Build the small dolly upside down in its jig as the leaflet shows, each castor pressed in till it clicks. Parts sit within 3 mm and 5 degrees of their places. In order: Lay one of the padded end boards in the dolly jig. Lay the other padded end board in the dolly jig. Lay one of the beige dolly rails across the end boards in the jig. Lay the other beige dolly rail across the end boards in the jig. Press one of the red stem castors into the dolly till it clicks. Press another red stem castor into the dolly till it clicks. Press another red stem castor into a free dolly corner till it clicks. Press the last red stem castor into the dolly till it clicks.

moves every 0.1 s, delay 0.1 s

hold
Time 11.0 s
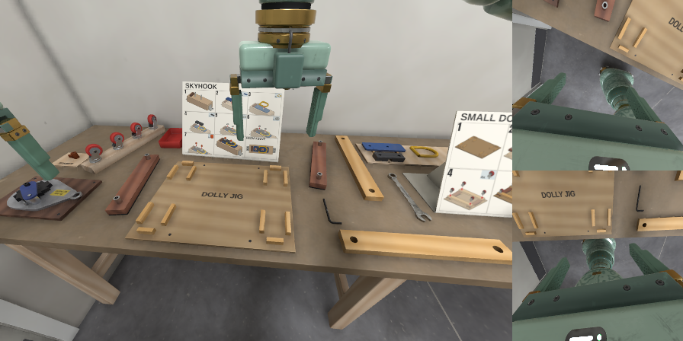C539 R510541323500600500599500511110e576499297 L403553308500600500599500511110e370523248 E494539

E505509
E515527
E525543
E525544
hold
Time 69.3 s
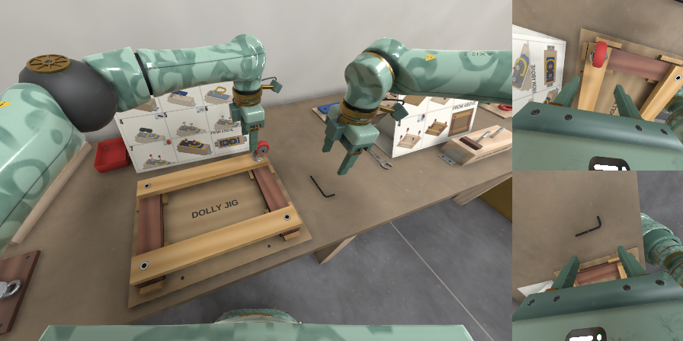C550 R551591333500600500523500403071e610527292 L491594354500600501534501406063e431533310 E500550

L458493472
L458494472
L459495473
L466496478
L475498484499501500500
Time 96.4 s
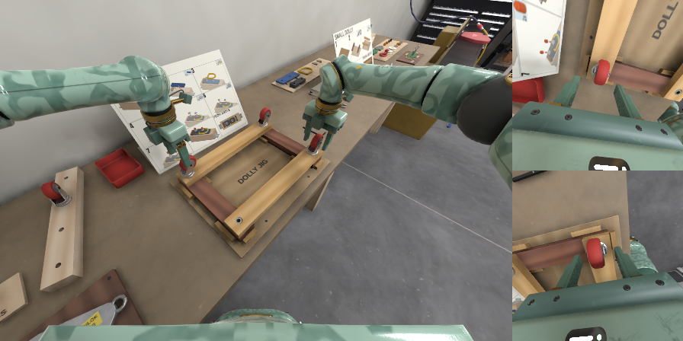C550 R551606369500600500573500431060e585537306 L442598343499600500580501440063e389532291 E500550

R500486499 L447491487500477500500e470494469
R500483500 L447494487500477500500
R500483499 L447498486499477500500
R500480500 L447498487499477500500
R500481500 L446499487500477501500
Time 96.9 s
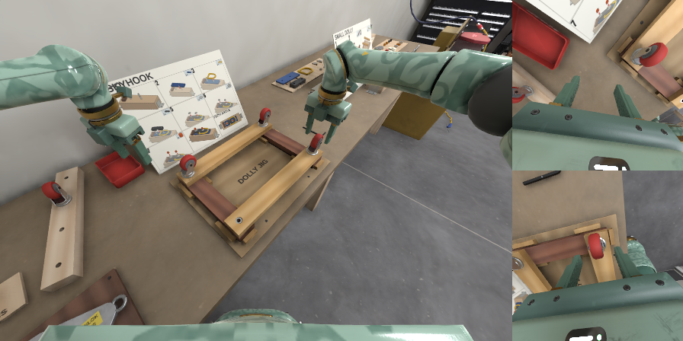C550 R551598369500600501573501431060e586532306 L415594336500600500597500477063e375532274 E500550

R500483499 L447499487500477501500
R500486499 L447499487500477501500
R500489499 L447500487500478500500
R500492500 L447501487500478500500
R500495500 L447502487500477500500
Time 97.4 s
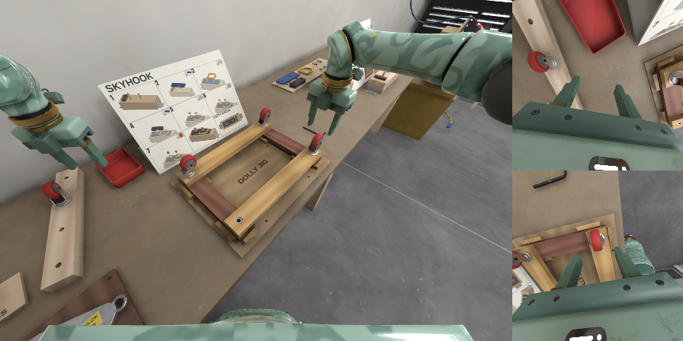C550 R551591369500600501573500431060e585529305 L387594330500600500598500518063e367536259 E500550

L448503487500477501500
L448506487500478501500
L452510488500479501500
L468516492500485500500
L485520496500492500500
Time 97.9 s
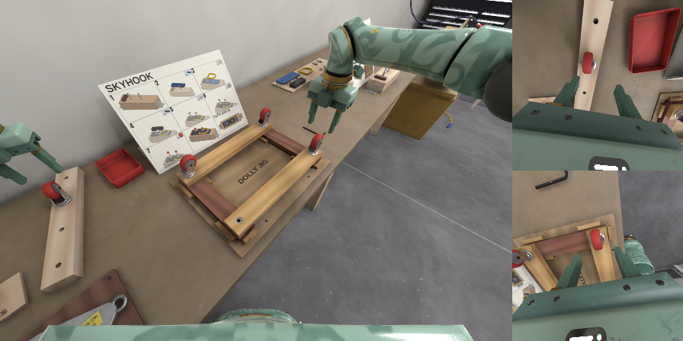C550 R551590369500600500573500431060e585529306 L361598324500600500584500555063e365539251 E500550

L496514499
hold
L501500500
hold
L500502500
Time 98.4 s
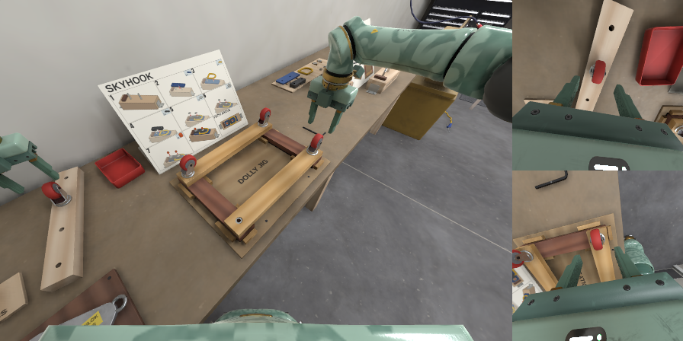C550 R551590369500600500573500431060e585529306 L359603323500600500582500558063e365540252 E500550

L500512500
L500523500500501501500
L500528499
L500528499
L500524499e501501506
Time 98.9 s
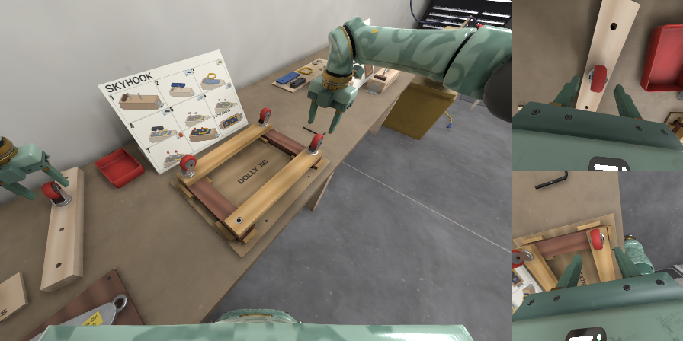C550 R551590369500600500573500431060e585529305 L359614323499600500582501557063e365542253 E500550

L500518500
L500509500
hold
hold
hold
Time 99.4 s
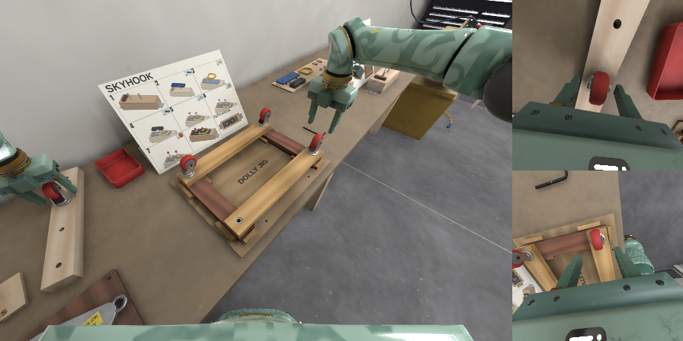C550 R551591369500600500573500431060e585529306 L359619323499600500582501557063e365542255 E500550

L500499500500500500460
L500499500500500500460
L501499500500500500460
L501500499500500500490
L500500499500500500490
L500500499500500500490
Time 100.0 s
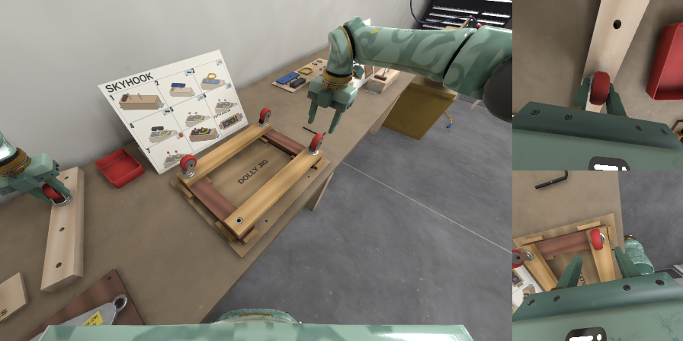C550 R551591369500600500573500431060e585529306 L359619323499600500582501557028e365542255 E500550

hold
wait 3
L500488499
L501474499500501500500
L504460500500504500500
L508454499500508500500
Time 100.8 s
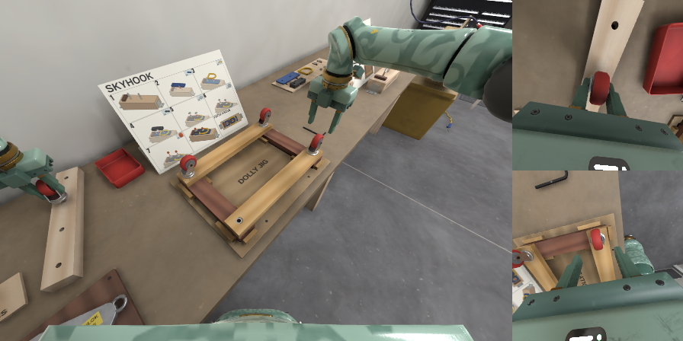C550 R551590369500600500573500431060e586529306 L360610323499600500583501555028e365541252 E500550

L520453498500512500500
L532457497499514500500
L543465495499514500500
L549472495499514500500
L554480494500515500500
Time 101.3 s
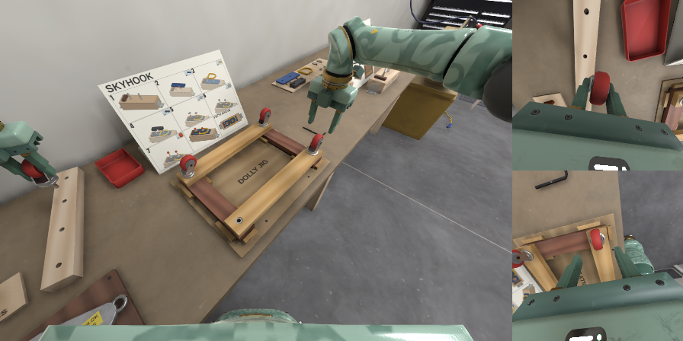C550 R551591369500600500573500431060e585529306 L377590321498600500594501535028e364538250 E500550

L555486494500515499500
Re500500501 L557490494500515499500e504489513
L557493494499515499500
L558495494499515499500
L558497493499515499500
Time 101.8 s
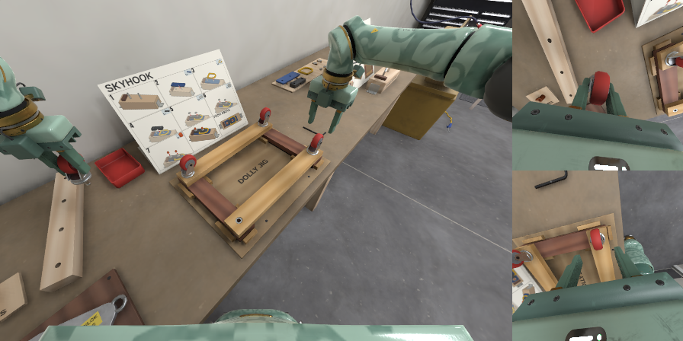C550 R551590369500600500573500431060e585528305 L405585319499600500600501509028e367532257 E500550

L558499493500515499500
L558499494500515500500
L558500494500515499500
L559500493500514499500
L558500493500514499500
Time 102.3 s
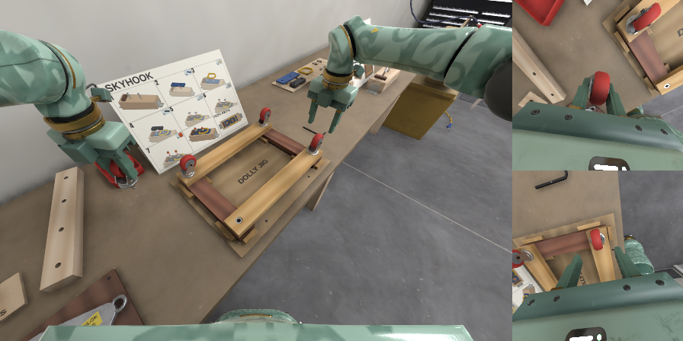C550 R551590369500600500573500431060e585528305 L434585316499600500598501483028e376526274 E500550

L558500493500515499500
L558501494500515499500
L558502493500515499500
L559502493500515499500
L558504493499515499500
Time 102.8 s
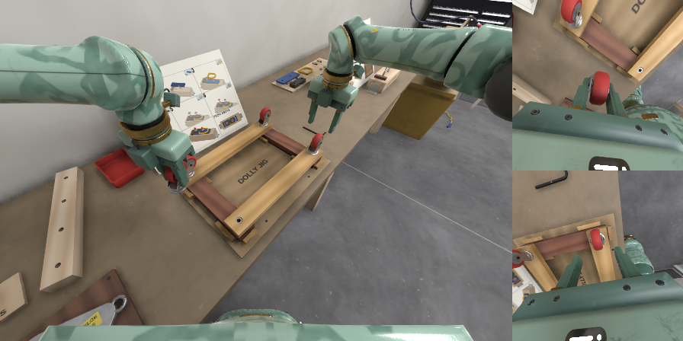C550 R551590369500600500573500431060e585528305 L463586312499600501591501458028e395521293 E500550

L558506494500515499500
L557510494500515499500
L554516493500515499500
L548522494500514499500
L532527496500510499500
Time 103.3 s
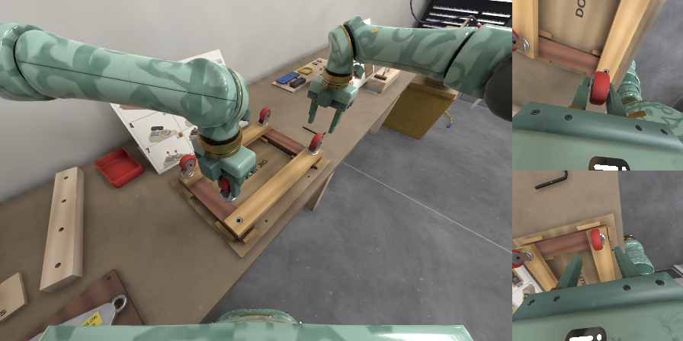C550 R551590369500600500573500431060e585528305 L491593310499600500577501436028e420524306 E500550

L515527498500505499500
L504517499500502499500
hold
hold
hold
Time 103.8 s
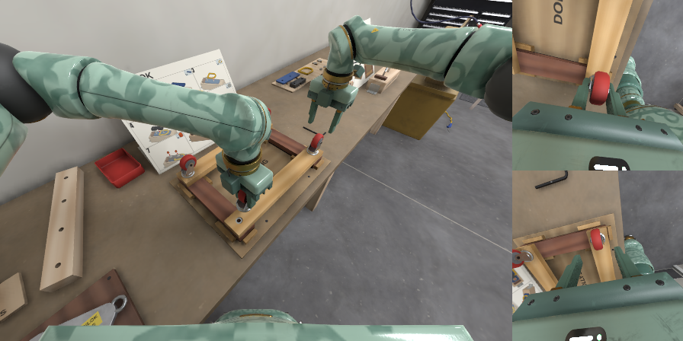C550 R551590369500600500573500431060e585528305 L495600310499600500573500432028e424530308 E500550

L500500499
hold
hold
hold
L493504493
L487510487500500499500
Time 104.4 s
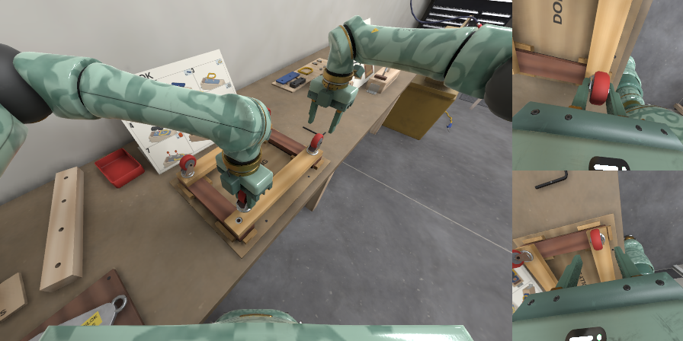C550 R551590369500600500573500431060e585528305 L494600309499600500573500432028e423530308 E500550

L488512487
L493511492
L498510497
L500509499
L500506500
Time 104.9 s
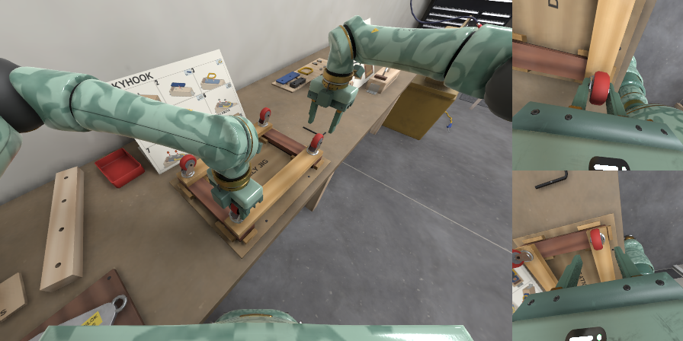C550 R551590369500600500573500431060e585528305 L490606305500600500573500432028e420534308 E500550

hold
hold
hold
L500505499
L500511500
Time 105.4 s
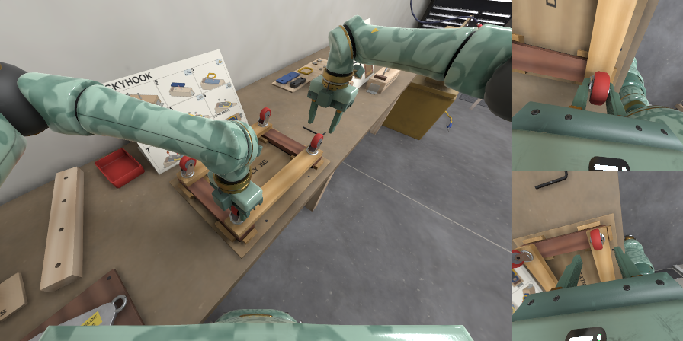C550 R551590369500600500573500431060e585528305 L490608305500600500573500432028e420535308 E500550

L500513500
L500511500
L500508499
L500507499
L500509499
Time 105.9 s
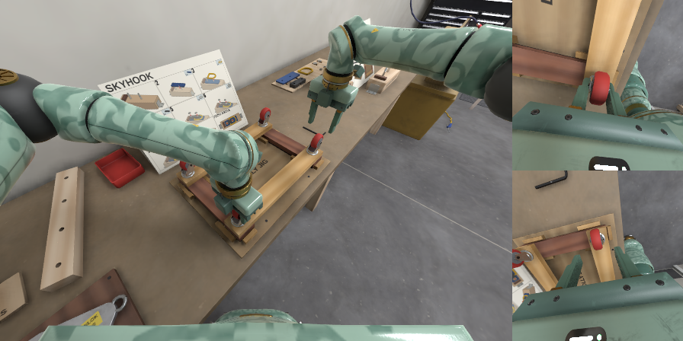C550 R551590369500600501573500431060e585528306 L490613306500600501573500432028e421538308 E500550

L500512499
L500513500
L500514500
hold
hold
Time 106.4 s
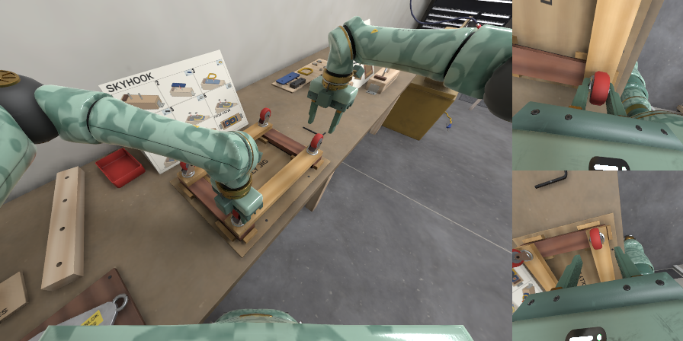C550 R551590369500600501573500431060e585528306 L491613306501600501573500432028e421539309 E500550

L499514499
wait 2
L499508499
L499503499
L499499499
L499496499
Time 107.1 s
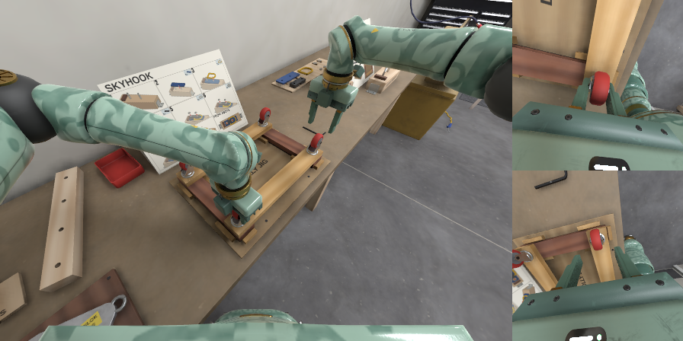C550 R551590369500600500573500431060e585528305 L490613305501600501573500432028e420538308 E500550

hold
L500496499
Le501502500
hold
hold
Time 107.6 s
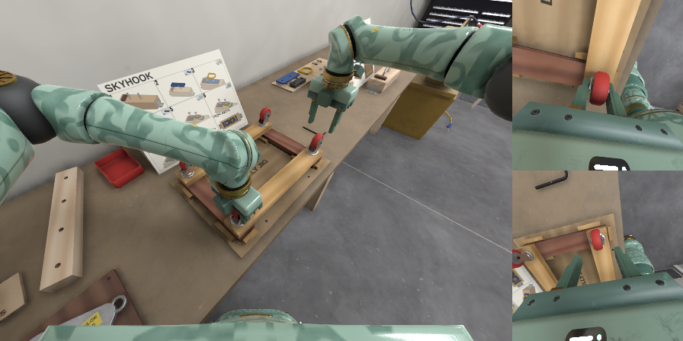C550 R551590369500600500573500431060e585528305 L490612305501600500573499432028e420539308 E500550

L499500499
L499503499
hold
hold
hold
L500501499499500501531
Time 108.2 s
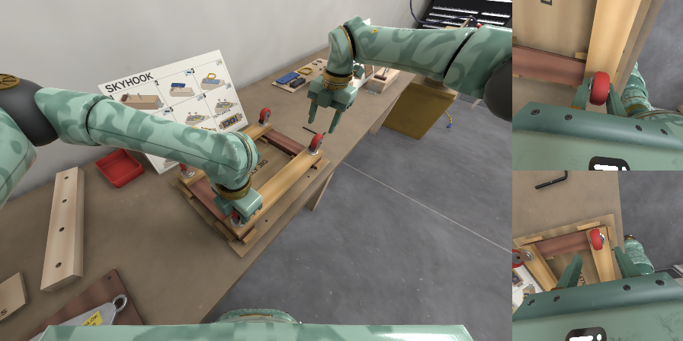C550 R551590369500600500573500431060e585528306 L490613305501600501573500432028e420540308 E500550

hold
hold
hold
hold
hold
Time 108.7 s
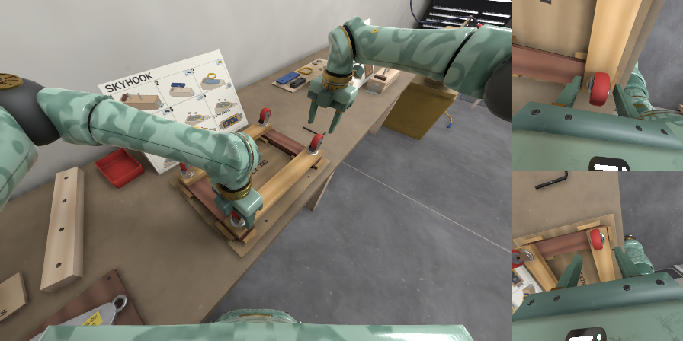C550 R551590369500600500573500431060e585528306 L490613305500600500573500432059e421540308 E500550

R500495499 L500489500
R500491499 L499477500
R500487499 L499468499500499500500
R500485500 L497465499500496500500
R500484500 L485462501500486500500
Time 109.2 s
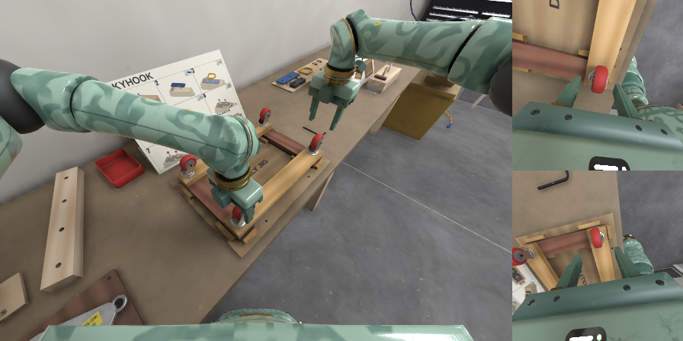C550 R551586369500600501573501431060e585526305 L490602305500600500575500434059e419531307 E500550

R500484499 L471462503500476500500
R499485499 L461465504499471500500
R499487499 L457469505499470500500
R500490500 L455472505500470501500
R501492500 L456475505500471501500
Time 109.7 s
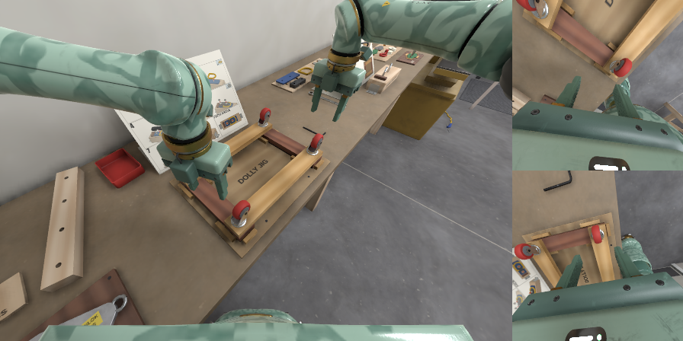C550 R551579369500600500573501431060e584522304 L471584308501600500597499476059e401516295 E500550

L462480504500475501500
L471486502499481500500
L484493501499490501500
R500500500
L500499500
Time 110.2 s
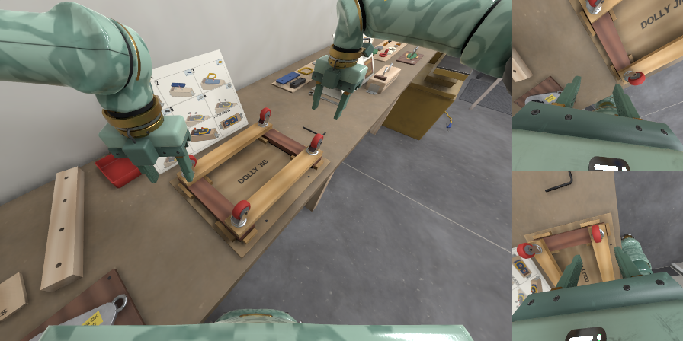C550 R551578369500600500573500431060e584522304 L459578309500600500600500503059e392512286 E500550

hold
hold
hold
hold
hold
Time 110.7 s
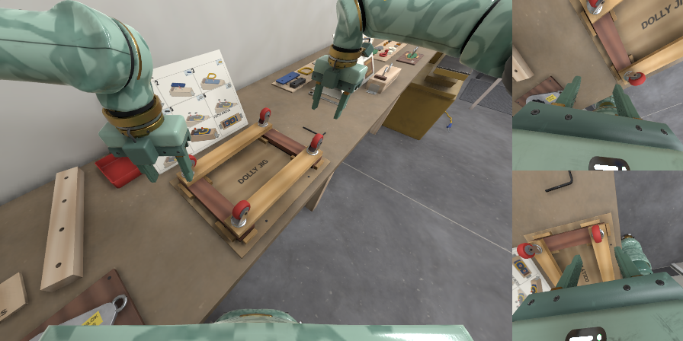C550 R551578369500600500573500431060e584522304 L459578309500600500600500503059e392512286 E500550

hold
hold
hold
hold
hold
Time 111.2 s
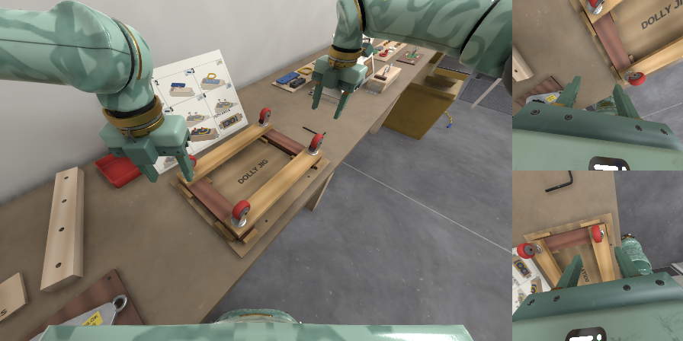C550 R551578369500600500573500431060e584522304 L459578309500600500600500503059e392512286 E500550

done
